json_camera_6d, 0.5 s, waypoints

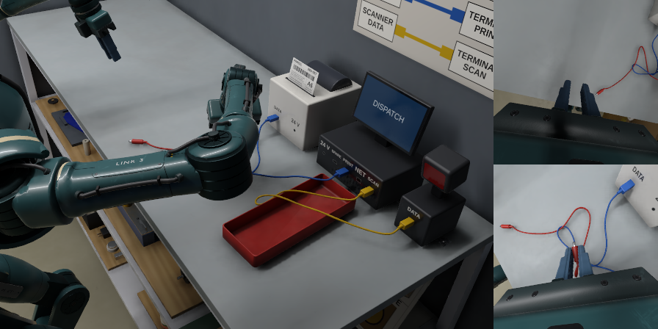R -40 -74 1178, -13 39 91, 98 -9 18, 11. L -345 -283 1303, 29 71 64, 63 36 -69, 20. Base. Camera 754, 3 -79 -61
{"right": {"position": [-0.040, -0.074, 1.178], "rotation": [-0.152, -0.915, 0.373, 0.980, -0.090, 0.180], "gripper": 0.011}, "left": {"position": [-0.345, -0.283, 1.303], "rotation": [0.722, -0.602, 0.341, 0.627, 0.361, -0.691], "gripper": 0.020}, "base": [0.000, 0.000, 0.000]}

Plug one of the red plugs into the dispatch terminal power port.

{"right": {"position": [0.033, -0.049, 1.172], "rotation": [0.363, -0.870, 0.334, 0.916, 0.268, -0.298], "gripper": 0.000}, "left": {"position": [-0.345, -0.283, 1.303], "rotation": [0.722, -0.602, 0.341, 0.627, 0.361, -0.691], "gripper": 0.020}, "base": [0.000, 0.000, 0.000]}
